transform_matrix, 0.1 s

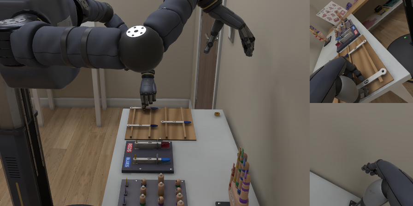R 608 -50 425, 0 0 -100, 100 0 0, 96, tips 15 -12 123, 21 106 124, 4 106 125, -13 107 122, -28 104 102. L 323 352 17, 0 -9 -100, -6 99 -9, 7, tips 15 -31 124, 16 -62 125, 6 -44 74, -10 -40 66, -21 -39 60. Camera 449 -951 699, -5 89 -45, 100 6 0
right matrix: 0.000 1.000 -0.001 0.608 1.000 0.000 0.000 -0.050 0.000 -0.001 -1.000 0.425; gripper: 0.096; thumb: 0.015 -0.012 0.123; index: 0.021 0.106 0.124; middle: 0.004 0.106 0.125; ring: -0.013 0.107 0.122; little: -0.028 0.104 0.102
left matrix: -0.998 -0.055 0.003 0.323 -0.055 0.995 -0.086 0.352 0.002 -0.086 -0.996 0.017; gripper: 0.007; thumb: 0.015 -0.031 0.124; index: 0.016 -0.062 0.125; middle: 0.006 -0.044 0.074; ring: -0.010 -0.040 0.066; little: -0.021 -0.039 0.060

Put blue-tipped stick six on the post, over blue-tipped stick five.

right matrix: 0.001 1.000 -0.001 0.608 1.000 -0.001 0.000 -0.050 0.000 -0.001 -1.000 0.425
left matrix: -0.998 -0.055 0.003 0.323 -0.056 0.995 -0.085 0.352 0.001 -0.085 -0.996 0.018; gripper: 0.002; thumb: 0.015 -0.035 0.124; index: 0.016 -0.058 0.125; middle: 0.006 -0.044 0.075
